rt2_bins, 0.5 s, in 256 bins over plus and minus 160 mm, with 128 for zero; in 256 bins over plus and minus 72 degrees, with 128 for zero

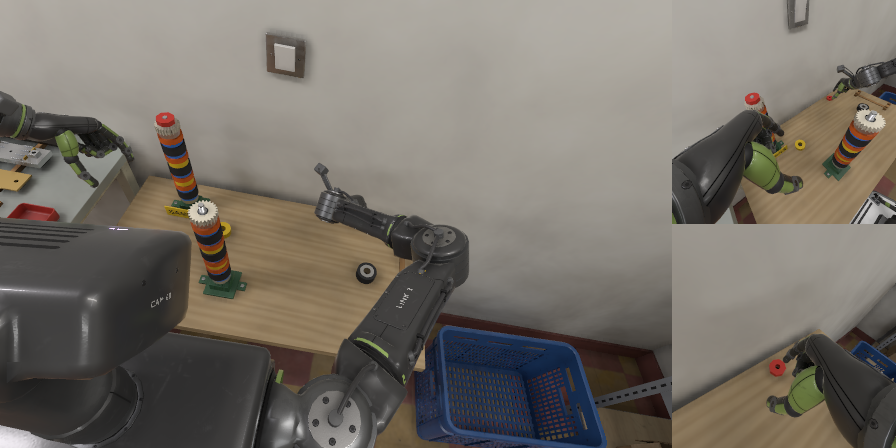R 630 -221 90, 34 22 -91, 53 -85 0, 39, tips 15 10 124, 15 84 126, 6 44 74, -10 40 66, -21 39 60. L 437 260 337, -17 -47 -87, -94 34 0, 48, tips 15 -4 125, 15 -90 126, 6 -43 74, -10 -41 66, -22 -39 59. Base. Camera -17 -174 868, 61 -3 -79, 11 -99 13

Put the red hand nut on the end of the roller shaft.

0 153 99 98 127 129 108 152 128 128 128 128 128 128 128 128 128 128 128 128 128 128 128 128 128 128 128 128 128 129 128 128 128 128 128 128 128 128 128 128 128 128 128 128 128 128 128 128
